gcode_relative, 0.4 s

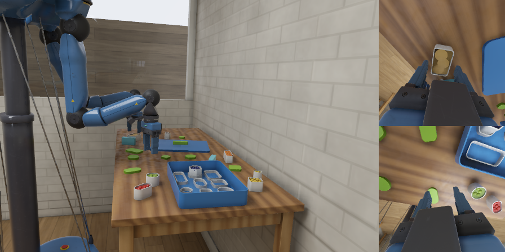R 330 -399 107, 1 0 -100, 0 -100 0, 56. L 535 174 70, -1 0 -100, 44 -90 0, 66. Base. Camera -260 -1434 434, 60 78 -18, 80 -60 4

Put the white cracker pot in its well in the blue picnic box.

T2 G91 G1 X-0.4 Y2.1 Z-3.2 A0.1 B0.0 C0.2 S66.0
